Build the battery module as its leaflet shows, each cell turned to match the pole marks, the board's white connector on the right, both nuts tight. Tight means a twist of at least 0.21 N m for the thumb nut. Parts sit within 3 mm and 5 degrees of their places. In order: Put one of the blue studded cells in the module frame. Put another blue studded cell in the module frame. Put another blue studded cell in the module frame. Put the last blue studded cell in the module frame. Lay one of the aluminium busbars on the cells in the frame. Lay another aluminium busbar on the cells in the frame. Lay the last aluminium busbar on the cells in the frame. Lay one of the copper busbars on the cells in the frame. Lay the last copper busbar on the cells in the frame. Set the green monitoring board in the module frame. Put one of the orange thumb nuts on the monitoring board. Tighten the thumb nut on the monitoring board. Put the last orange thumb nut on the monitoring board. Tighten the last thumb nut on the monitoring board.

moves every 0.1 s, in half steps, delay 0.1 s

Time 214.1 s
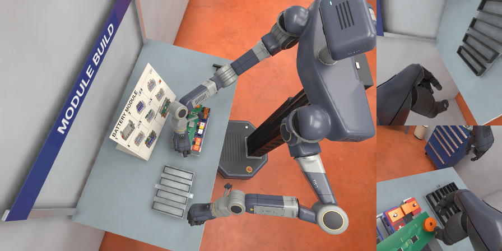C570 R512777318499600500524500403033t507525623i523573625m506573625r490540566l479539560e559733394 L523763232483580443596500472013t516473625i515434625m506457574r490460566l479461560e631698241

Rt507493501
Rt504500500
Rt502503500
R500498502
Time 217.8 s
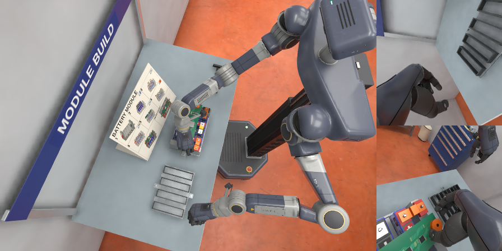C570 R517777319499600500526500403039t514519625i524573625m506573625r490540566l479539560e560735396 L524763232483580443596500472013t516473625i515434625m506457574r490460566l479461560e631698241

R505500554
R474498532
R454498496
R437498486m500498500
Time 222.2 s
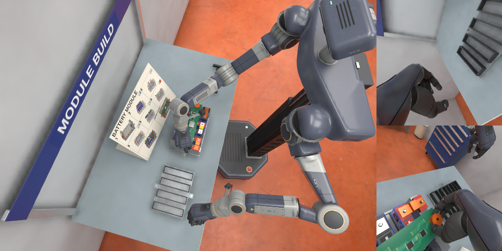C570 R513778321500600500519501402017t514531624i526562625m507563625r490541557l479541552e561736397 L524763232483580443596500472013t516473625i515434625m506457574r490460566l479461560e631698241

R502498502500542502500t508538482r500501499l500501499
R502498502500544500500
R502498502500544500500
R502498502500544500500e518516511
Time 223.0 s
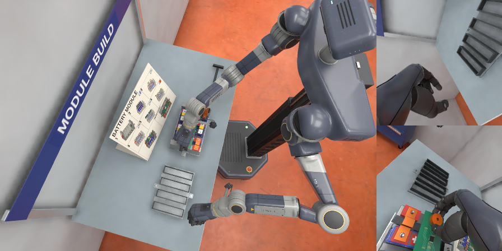C570 R513778321500600501457501410017t514531624i526562625m507563625r490542556l478542551e571747402 L524763232483580443596500472013t516473625i515434625m506457574r490460566l479461560e631698241

R500498502500544500500
R500498502500544502500
R499498504500544502500
R499498504502544500500
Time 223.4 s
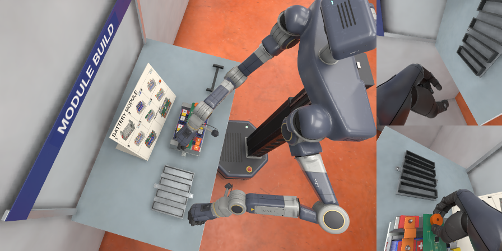C570 R513778321500600500430500429017t514530624i524563625m507563625r490543556l478542551e575749401 L524763232483580443596500472013t516473625i515434625m506457574r490460566l479461560e631698241

R497498504502544500500
R497498504500544500500
R499498504500536500500t512539480
R499498504500524500500
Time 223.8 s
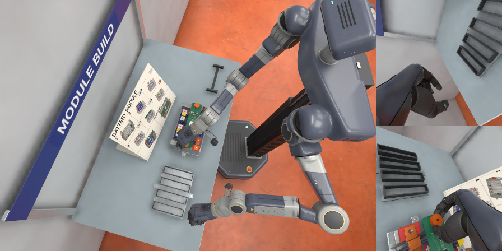C570 R513778321500600500411500455017t511530624i522563625m508563625r490543556l478542551e577749397 L524763232483580443596500472013t516473625i515434625m506457574r490460566l479461560e631698241

R499498506500514500500
Rt516539480i498480492
hold
hold
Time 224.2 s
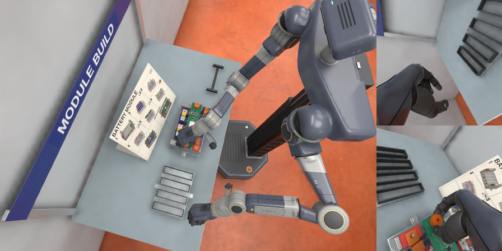C570 R513778321500600500406500465017t510530624i523562625m508563625r490543556l478542551e577748396 L524763232483580443596500472013t516473625i515434625m506457574r490460566l479461560e631698241

Rt512530488i497484494m498486494
Rt504511497i499494498m499495498
Rt499499500i499501500m500501500
Rt500498500i499502500m500502500
Rt500498500i499503500m500504500
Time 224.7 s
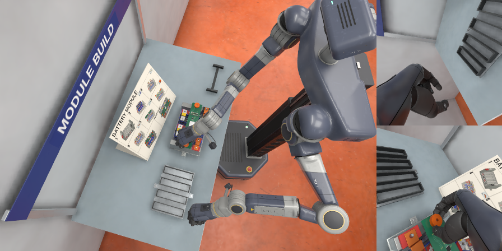C570 R513778321500600500406500466019t510528624i524563625m508563625r490543556l478542551e577748396 L524763232483580443596500472013t516473625i515434625m506457574r490460566l479461560e631698241

Rt500497500i500504500m500505500
Rt502491500i500510500m500509500r500498503l500499503
Rt503493500i501507500m499507500r500499503
Rt504496500r500498507l501498506
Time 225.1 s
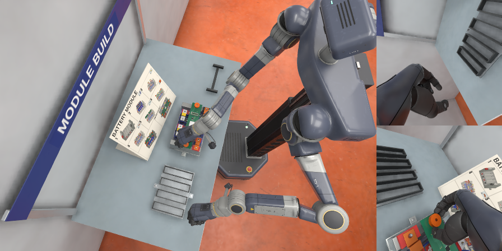C570 R513778321500600500406500466030t511524624i523569625m508569625r490543557l478541551e577748396 L524763232483580443596500472013t516473625i515434625m506457574r490460566l479461560e631698241

Rm499501500r500500504l500499503
Rr500500504
Rt501501500r500500502l500500502
Rr500500502
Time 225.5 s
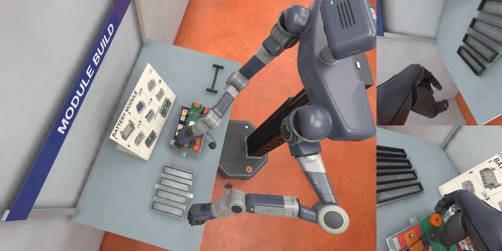C570 R513778321500600500406500466038t515520624i524573625m507574625r490541564l478540557e577748396 L524763232483580443596500472013t516473625i515434625m506457574r490460566l479461560e631698241

hold
Rr500499501l501500502
R502498498500498500500r500499501
R498496477500490500500
R498494461500482500500
R528494478500480500500
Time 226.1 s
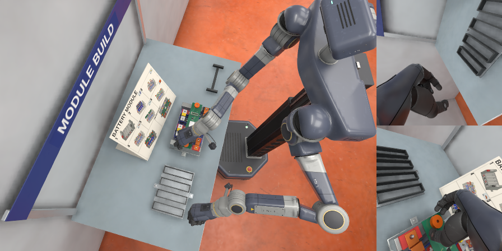C570 R513778319500600500407501463038t515520624i524573625m507574625r490540566l479539559e576747395 L524763232483580443596500472013t516473625i515434625m506457574r490460566l479461560e631698241

R553496509500480500500
R529498535500478500500
R486498550500478502500
R462500561500480500500m499498500
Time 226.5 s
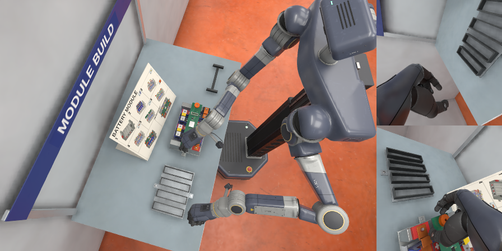C570 R519777318500600501415501448038t515520624i524573625m507575625r490540566l479540559e578750398 L524763232483580443596500472013t516473625i515434625m506457574r490460566l479461560e631698241

R455502562500482498500
R454502521500482500500m498495499
R464500470500480500500i498496500m499499500
R495496457500478500500i499499500
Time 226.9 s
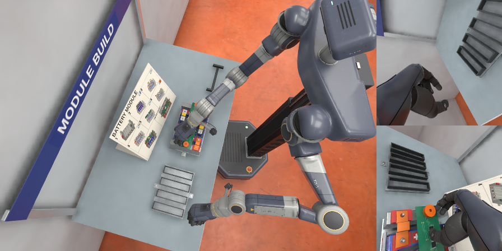C570 R510778326500600500424501435038t515520624i524574625m506573625r490540566l479540559e576750403 L523763232483580443596500472013t516473625i515434625m506457574r490460566l479461560e631698241

R528496466500478500500m501501500
R539498470500480502500
R539498472498480502500
R544498501500478500500t503503500
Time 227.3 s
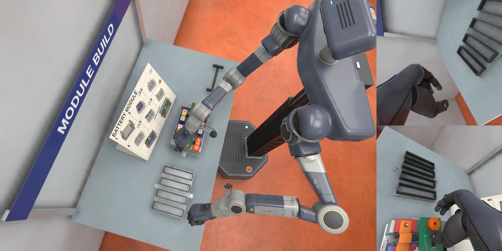C570 R513778318500600501436501424040t513518624i523573626m506573625r490540566l479540559e573747399 L524763232483580443596500472013t516473625i515434625m506457574r490460566l479461560e631698241

R545498534500478500500
R507498542498480500500
R464500537500480500500t499500500
R440500535500480500500m499498500
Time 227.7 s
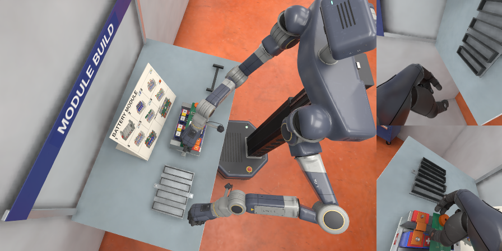C570 R519777321500600500449500414038t516521624i523573626m507575625r490540566l479540559e576750403 L524763232483580443596500472013t516473625i515434625m506457574r490460566l479461560e631698241

R438500532500480500500m498494499
R458500495500480500500
R485498457500480500500m500499500
R519496461500478500500
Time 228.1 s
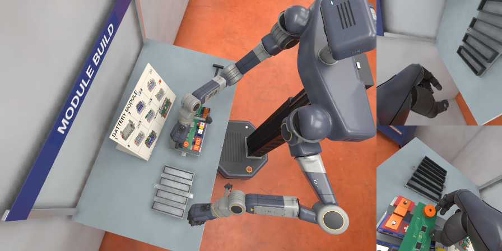C570 R508778324500600500464500407037t515521624i523573626m506573625r490540566l479540559e568745403 L523763232483580443596500472013t516473625i515434625m506457574r490460566l479461560e631698241

R541496482500478500500m500501500
R548498490500480500500
R548498492500480500500t502501500
R539498521498478500500
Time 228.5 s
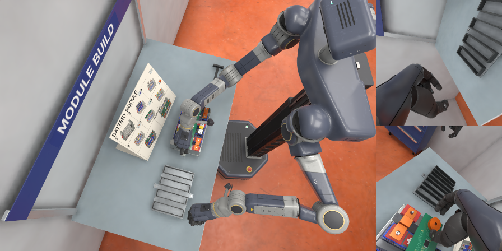C570 R516778318500600501482501402040t513518624i523573626m506573625r490540566l479540559e568743400 L524763232483580443596500472013t516473625i515434625m506457574r490460566l479461560e631698241

R524498553500478500500
R487500542500480500500
R453500515500480500500
R433498503500480500500
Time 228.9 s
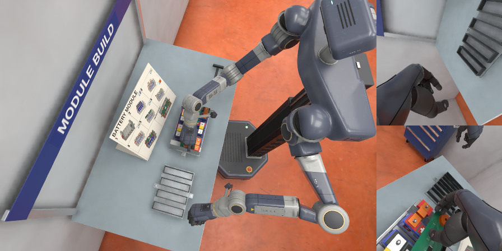C570 R519778324499600500496500400039t515520624i523573626m507575625r490540566l479540559e568745404 L524763232483580443596500472013t516473625i515434625m506457574r490460566l479461560e631698241

R431498501500480500500m499494499
R465498476500480500500
R508498453500480500500m500499500
R537496472500480502500
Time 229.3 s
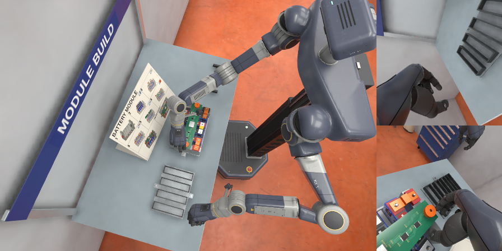C570 R507778321500600500513500401038t515520624i523574626m506573625r490540566l479540559e559733397 L523763232483580443596500472013t516473625i515434625m506457574r490460566l479461560e631698241

R543496507500482502500
R527500523500488502500
R507504521
R498504514
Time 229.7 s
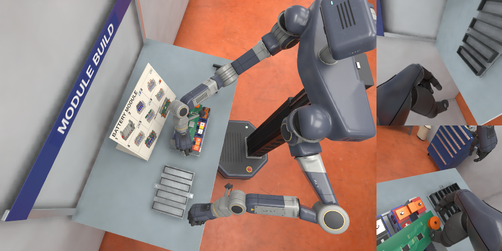C570 R514778319499600500526501403038t515520624i523573626m506573625r490540566l479540559e560734396 L524763232483580443596500472013t516473625i515434625m506457574r490460566l479461560e631698241

hold
hold
hold
hold
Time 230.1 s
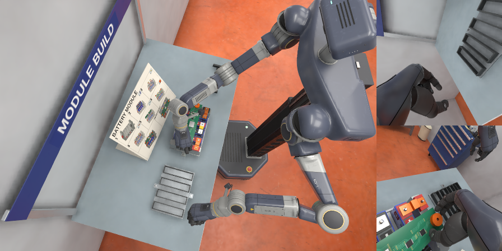C570 R513778321499600500526501403038t515520624i523573626m506573625r490540566l479540559e560735397 L524763232483580443596500472013t516473625i515434625m506457574r490460566l479461560e631698241

hold
Rt500505500i500495500m500495500
hold
Ri500495500m500495500
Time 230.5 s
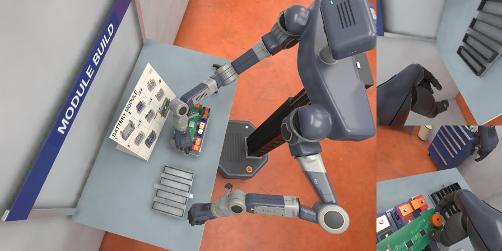C570 R513778321499600500526501403035t515521624i523572626m506572625r490540566l479540559e560735397 L524763232483580443596500472013t516473625i515434625m506457574r490460566l479461560e631698241

Rt500504500i500495500m500495500
Rt500504500i500495500m500495500
Rt500504500i500494500m500495500
Rt500502500i500499500m501500500
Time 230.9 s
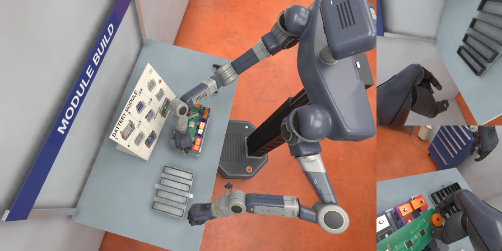C570 R513778321499600500526501403022t515527625i524564626m506564626r490540566l479540559e560735397 L524763232483580443596500472013t516473625i515434625m506457574r490460566l479461560e631698241

Rt501514496i499493497m500494497r500500499l500500499
Rt503529489i498486494m499487493r500500497l500500497
Rt504539482i497480492m498481491
Rt504537483r500500497l501500497
Rt503530488i498483495m500485494r500500497
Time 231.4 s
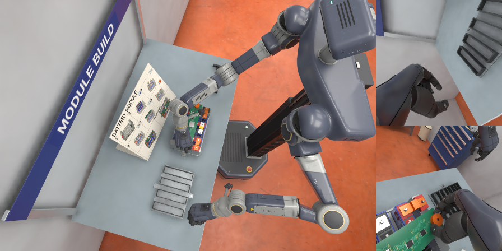C570 R513778321499600501526501403018t516530624i523563625m504563624r490540562l479540556e560735397 L524763232483580443596500472013t516473625i515434625m506457574r490460566l479461560e631698241

Rl501501498
Rt502526490i498486495m501487494r500500497l500500498
Rt501526490m500487494l500500498
R502498502500504500500r500501497l500500498
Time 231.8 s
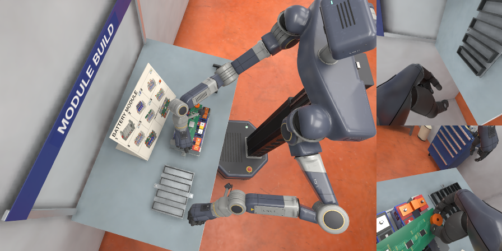C570 R513778321499600500526501403018t516529624i524563625m506563625r491540560l479540554e560735397 L524763232483580443596500472013t516473625i515434625m506457574r490460566l479461560e631698241

R502498502500512500500l500501498
R502498502500524500500
R502498502500536500500t502530487i498484494m500485493r499501499l500501499
R500498502500542500500t504534485i498483493m500483492
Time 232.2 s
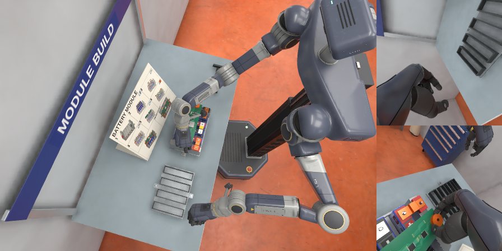C570 R514778321500600501513501401018t514530624i523562625m506564625r491541557l479541552e562737398 L524763232483580443596500472013t516473625i515434625m506457574r490460566l479461560e631698241

R500498502500544500500t507537483i497482493m499480491r499501499l500501499
R500498502500544502500r500501499
R497498504500544502500t510536483m497479490
R495498503500544500500t513537483e516516511
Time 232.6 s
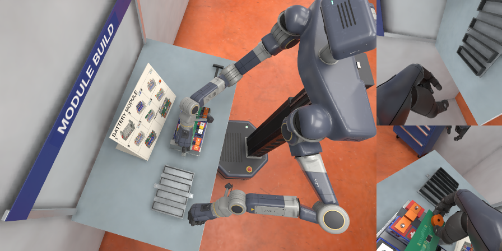C570 R514778321500600501481500402017t508530623i524560624m507565625r490542556l478542551e567743401 L524763232483580443596500472013t516473625i515434625m506457574r490460566l479461560e631698241

R495496503500546500500
R495496503500546502500
R495496503500546502500t517536483r500501500
R495496505502546502500
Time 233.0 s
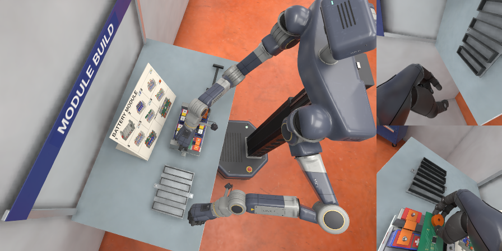C570 R514779320500600500447500416014t506532623i525560624m503563625r490543556l478542551e573748402 L524763232483580443596500472013t516473625i515434625m506457574r490460566l479461560e631698241

R495496505502546500500
R495496505500546500500t519536482i496483493
R495496507500546502500
R495496507502548502500t521536482i495484493
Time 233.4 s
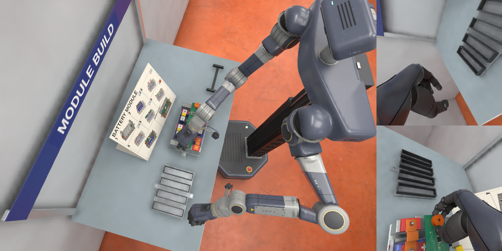C570 R514779320500600500423500437013t506532622i526558624m503563625r490543556l478542551e576749400 L524763232483580443596500472013t516473625i515434625m506457574r490460566l479461560e631698241

R495496507502548500500
R495496507502542500500t522536482i494483492m502480490
R494496509502534500500
R494496509502524500500
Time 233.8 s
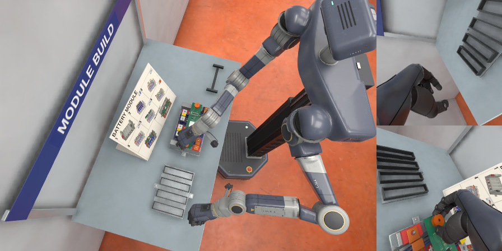C570 R514778320500600500409501458014t506532623i525559624m506564625r490543556l478542551e577749397 L524763232483580443596500472013t516473625i515434625m506457574r490460566l479461560e631698241

Rt523536481m498478489
hold
hold
Rt520538480i497478491m501486493
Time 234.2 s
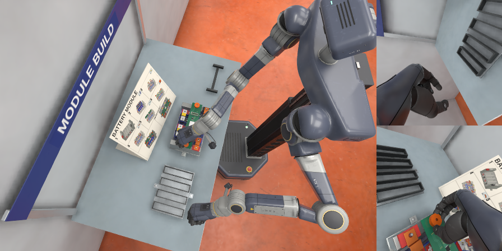C570 R513778321501600501406501465014t511531623i523563625m504556622r490543556l478542551e576748396 L523763233483580443596500472013t516473625i515434625m506457574r490460566l479461560e631698241

Rt510520493i498488496m501495498
Rt498500500i499499500m500502501
Rt498498500i499501500m499504501
Rt499497500i499502500m500505501
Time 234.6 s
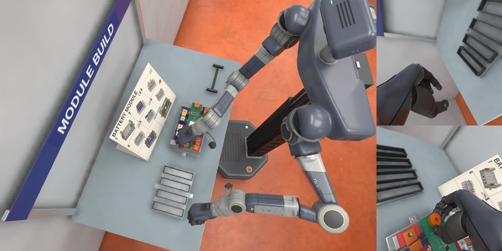C570 R513778321500600501406501465016t510529624i525564626m504558623r490543556l478542551e576748396 L524763232483580443596500472013t516473625i515434625m506457574r490460566l479461560e631698241

Rt501497499i499503499m500505500
Rt502492500i499507500m500510501r500499502l500499501
Rt504490500i500507500m501514501r500500504l501497503
Rt504494501m501509501r500499503l500499504
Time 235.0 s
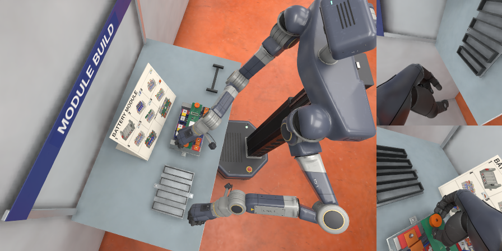C570 R513778321500600501406501466030t511523623i523569625m504567624r490542557l478541551e576748396 L524763232483580443596500472013t516473625i515434625m506457574r490460566l479461560e631698241

Rt503499501m502503501r500497504l500499503
Ri500501500r500498504l500501504
Rr500498504l501499504
Rr500500502l501499504
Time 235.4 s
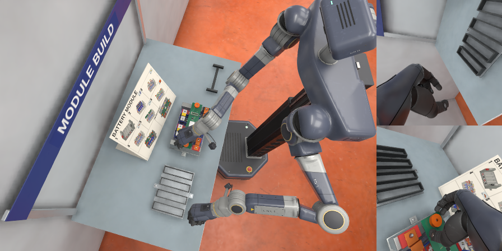C570 R513778321501600501406501466038t514520624i524573625m506573625r490540563l478540556e576748395 L524763232483580443596500472013t516473625i515434625m506457574r490460566l479461560e631698241

Rr500500502
hold
Rr500500502
R502498502500492500500
R502498502500474500500
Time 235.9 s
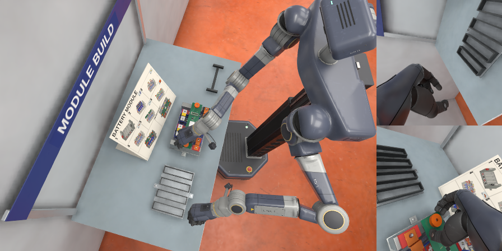C570 R513778321501600501406501465038t514520624i524573625m506573625r490540566l479539560e576748396 L524763232483580443596500472013t516473625i515434625m506457574r490460566l479461560e631698241

R504500503498452500500
R504500503498430500500
R502500502500416500500
R502498502500414500500
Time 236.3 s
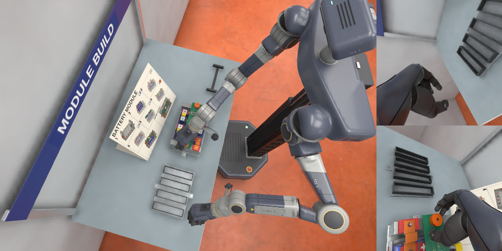C570 R513778321500600502435501424038t514520624i524573625m506573625r490540566l479539560e574748401 L524763232483580443596500472013t516473625i515434625m506457574r490460566l479461560e631698241

R502498502498424500500
R502496500498442500500
R502496500498464500500
hold
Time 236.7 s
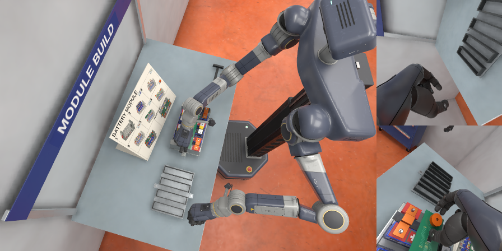C570 R513778321500600501474501403038t514520624i524573625m506573625r490540566l479539560e568744402 L524763232483580443596500472013t516473625i515434625m506457574r490460566l479461560e631698241

hold
R503498505500500500500
hold
R502500502
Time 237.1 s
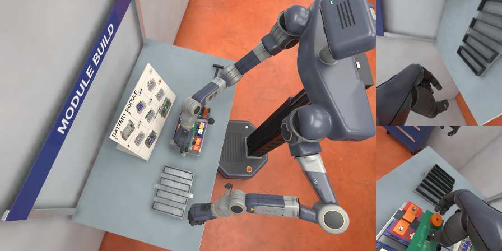C570 R513778321500600501476501403038t514520624i524573625m506573625r490540566l479539560e568744402 L524763232483580443596500472013t516473625i515434625m506457574r490460566l479461560e631698241

Rt501505500i500496500m500495500
hold
Rt500505500i500496500m500495500
Rt500504500i500496500m500495500
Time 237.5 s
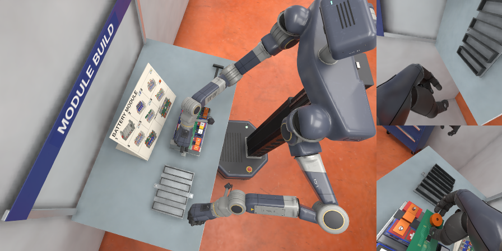C570 R513778321500600501476501403029t515525624i524569625m506568625r490540566l479539560e568744402 L524763232483580443596500472013t516473625i515434625m506457574r490460566l479461560e631698241

Rt500504500i500496500m500495500
Rt500504500i500496500m500494500
Rt500502500i500496500m500497500
Ri500499500m500498499
Rt501516495i499494498m499492496r500501498l500500499
Rt503531488i498487495m499485493r500500497l500500497
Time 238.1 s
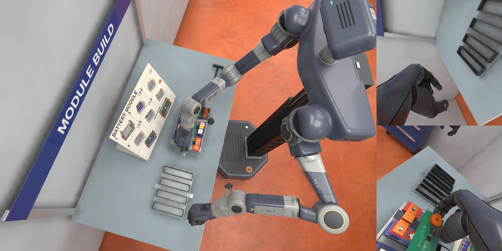C570 R513778321500600501476501403022t515527625i524565625m506564626r490540566l479539560e568744402 L524763232483580443596500472013t516473625i515434625m506457574r490460566l479461560e631698241

Rt505539481i497481493m499481490
Rt506537482r500500497l501500497
Rt506537483i497481493m499480491r500500497
Rr500500497l501501498
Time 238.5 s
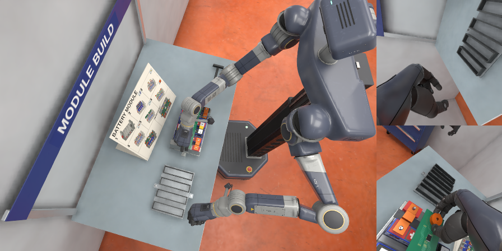C570 R513778321500600501476501403017t514531624i524564625m506563625r490540562l479539556e568744402 L524763232483580443596500472013t516473625i515434625m506457574r490460566l479461560e631698241

Rr500500497l500501498
hold
Rt507538482m499481490r500501497l500500498
R502498502500504500500
R502498502500514500500
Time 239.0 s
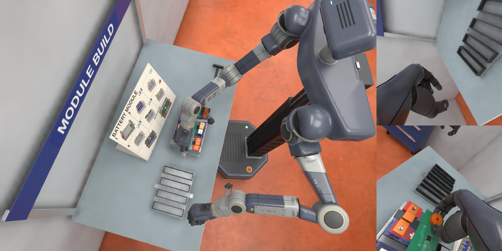C570 R513778321500600501476501403017t514530624i524564625m505562625r491540559l479540553e568744402 L524763232483580443596500472013t516473625i515434625m506457574r490460566l479461560e631698241

R502498502500524502500r499501499l500501499
R502498502500534502500
R500498502500542500500
R500498502500544500500r500501499l500501499
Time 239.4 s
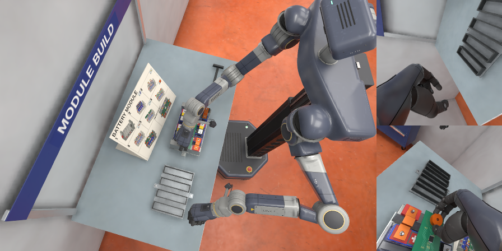C570 R513778321500600501456501410016t511531624i524563625m503561625r490541557l479541552e572747402 L524763232483580443596500472013t516473625i515434625m506457574r490460566l479461560e631698241

R500498502500544500500
R500498502500546500500t514536482i496481492r500502499
R500496502500546500500
R497496504502544502500t518537482
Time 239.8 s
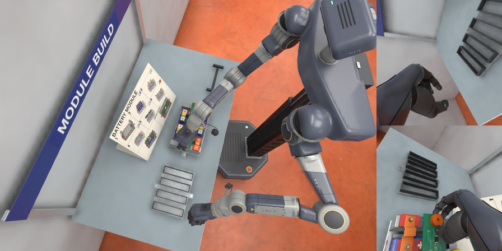C570 R514778321501600500430501429014t505532623i525561624m503561625r490543556l478542551e575749400 L524763232483580443596500472013t516473625i515434625m506457574r490460566l479461560e631698241

R497496506502544502500
R497496506500546500500t520537481i495484493m502480490
R495496507500542500500
R495498507502532500500t522537482m499478489
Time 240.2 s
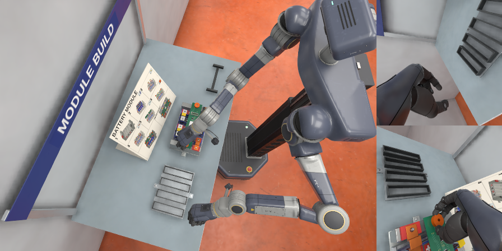C570 R514778320500600500413500451014t505532622i525559624m506564625r490543556l478542551e577749398 L524763232483580443596500472013t516473625i515434625m506457574r490460566l479461560e631698241

R502498502500518500500
R504498503500510500500t521538481
R504498503502504500500
Rt523538480
